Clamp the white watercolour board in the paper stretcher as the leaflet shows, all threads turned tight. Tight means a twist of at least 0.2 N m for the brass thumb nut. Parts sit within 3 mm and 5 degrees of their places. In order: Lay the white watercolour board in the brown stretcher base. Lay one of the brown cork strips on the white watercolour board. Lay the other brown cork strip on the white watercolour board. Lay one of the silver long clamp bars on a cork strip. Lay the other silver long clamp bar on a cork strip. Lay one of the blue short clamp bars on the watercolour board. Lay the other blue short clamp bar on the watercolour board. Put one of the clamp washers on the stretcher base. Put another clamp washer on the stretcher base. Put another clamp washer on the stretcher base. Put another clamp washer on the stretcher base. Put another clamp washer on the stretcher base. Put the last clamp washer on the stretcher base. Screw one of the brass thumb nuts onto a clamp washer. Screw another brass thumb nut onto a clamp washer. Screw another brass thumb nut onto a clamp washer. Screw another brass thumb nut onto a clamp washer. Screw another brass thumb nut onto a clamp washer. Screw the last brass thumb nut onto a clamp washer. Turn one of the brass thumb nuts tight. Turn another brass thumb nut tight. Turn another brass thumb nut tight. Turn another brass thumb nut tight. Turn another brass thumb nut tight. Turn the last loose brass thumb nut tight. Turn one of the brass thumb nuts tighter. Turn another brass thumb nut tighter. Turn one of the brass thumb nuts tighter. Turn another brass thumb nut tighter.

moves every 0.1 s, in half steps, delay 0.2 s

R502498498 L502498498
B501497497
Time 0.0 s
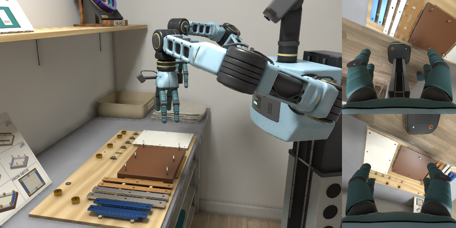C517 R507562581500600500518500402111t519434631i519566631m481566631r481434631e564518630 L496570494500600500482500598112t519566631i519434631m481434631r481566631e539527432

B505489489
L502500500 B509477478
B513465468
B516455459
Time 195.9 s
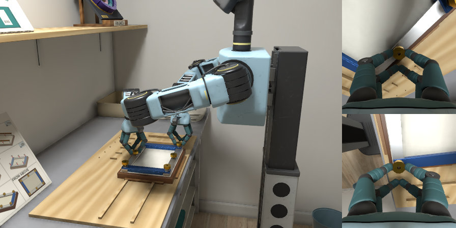C517 R510626577500600500409500542021t519481630i519518631m481507626r481493626e536561648 L461628558500600500409500459019t519518630i519482630m481493627r481505626e478564483

R511498476500644500500t500509497i500485495r500501500 L522498491500640500500t500493498i500509497m500497501r500503501
R505498476500644500500i500486495m500500499r500499500 L521498487500638498500t500494499i500508498m500496502r500504502
R501498476500644500500t500508497i500487495m500501500 L517498483500638498500t499495499
R495498476500644500500r500499500 L515500481500638498500
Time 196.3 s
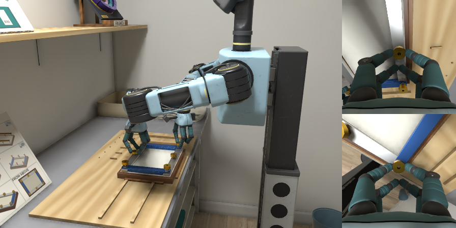C517 R512626574500600500473500596021t519481631i519518631m481507627r481493627e536567646 L465628558500600500409500542020t519518631i519482631m481492627r481507627e477562483

R491498478500642500500e491528480 L511500478500638500500i500507498m500498501r500502501
R487498479500642502500t500509497i500486495m500499500r500501500 L507500476500638500500t500496499i500505499m500497501r500503501
R485498483502644502500t500510497i500484494m500498499r500503499 L501500476500640500500t500497499i500504499m500496501r500504501
R482498487502644500500i500483493m500497499 L497498476500640500500t500498499i500503499m500496501r500504501
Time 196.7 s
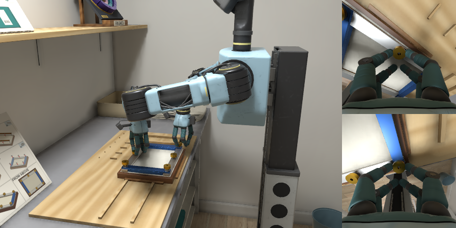C517 R511626570501600500557500582021t519481630i519519631m481508626r481492627e535573643 L467628555500600500470500596021t518518631i519482631m481489629r481510629e476559480

R480498493500644500500 L493498478500640500500
R478498497500644500500i500484494m500499500r500501499 L489500480500638500500t500496499i500506498m500500499r500501500
R480498503500644502500 L487500483500638500500t500493498i500510497m500505498r500495498
R482498507502642500500t500508497i500485495r500500499 L482500487500638500500t500491497i500512496m500508497r500492497
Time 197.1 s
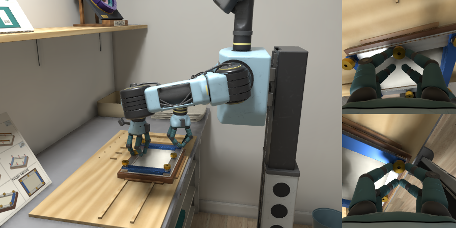C517 R508627568501600500600499510021t519481630i519519631m481507626r481493627e535578639 L466628551499600500552500585022t519519631i519481631m481485630r481514630e475557477

R484498511502642500500i500486495m500501500r500499500 L480498491500640500500i500513495
R487498516502642500500 L480498495500640500500t500493498i500512496m500503499r500496499
R491500518500644502500t500509497i500485494m500499500r500501500 L480498501500640500500i500511496m500499500r500501500
R495498518500636502500t500510497i500483493m500497499r500503499 L480498505500640500500t500495499i500509497m500498501r500503501
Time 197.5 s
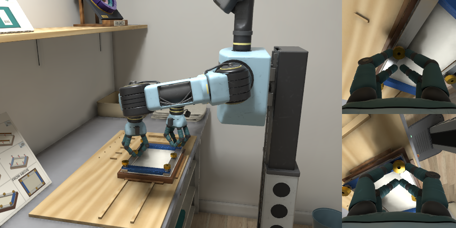C517 R505626570501600500572499430021t519481630i519519631m481507627r481492626e537583637 L463628549500600500598500518020t519518631i519482631m481491628r481508628e475555475

R500498512500596500500i500482493m500496499r500504499 L484498509500640500500i500508497m500497501r500504501
R500498506r500503499 L486500511500632500500t500496499i500507498m500497501r500503501
R500498500502514500500i500484493m500498499r500502499 L492500508500592500500m500497501r500503501
Ri500485494m500499499r500501500 Li500507498m500497501
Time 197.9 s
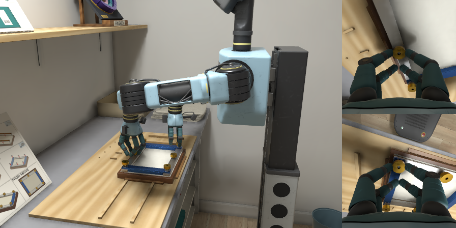C517 R503627573500600499500499400021t519481630i519518631m481507626r481493626e542587637 L460628550500600500579500438021t519518631i519481631m481490628r481509628e475554477

L500498500500514500500m500499501
Rt500509497i500486495m500500499r500500501 Li500508497r500499500
Rm500501500 Lt500495499m500501500
Rt500507498i500490497m500500501r500500499 Lt500496499i500506498r500499500
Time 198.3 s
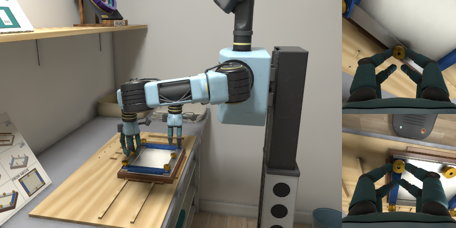C517 R503627573500600500494500400021t519481630i519518631m481507626r481493627e542587636 L459628551500600500548500412021t519518631i519481631m481487629r481512629e475554479

R502498498500498500500t500502499i500496499m500499500r500500499 L502500498500496502500t500499500i500502500m500500499r500501500
R502498498500494500500t500499500i500501500m500501500r500499500 L502500496500494502500t500501500i500499500m500498500r500502500
R502498496500492500500t500497500i500503500m500503500r500497501 L502500496500492500500t500503500i500497500m500496500r500504500
R502500496500484500500t500496500i500504500m500504500r500496501 L502500496500484500500t500505500i500495500m500494501r500506501
R502500490500448500500 L508498492500448500500
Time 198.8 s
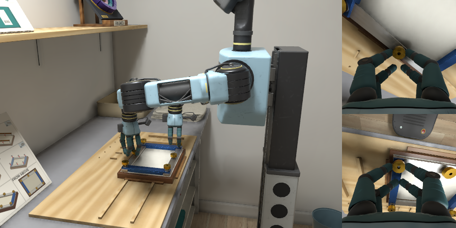C517 R503626573500600500495500400023t519480631i519519631m481508627r481492627e542587637 L459628551500600500549500413022t519519631i519480631m481487629r481512629e475554479

R505500484500406500500t500499500m500507502r500492501 L512498488500406500500i500498500m500495501r500506501
R509498480500374500500m500509503r500491502 L519498487500376500500m500495501r500506501
R513498480500364500500m500510504r500491503 L521500487500364500500m500495501r500505501
R517498483500362500500r500493503 L522498491500360500500r500504501
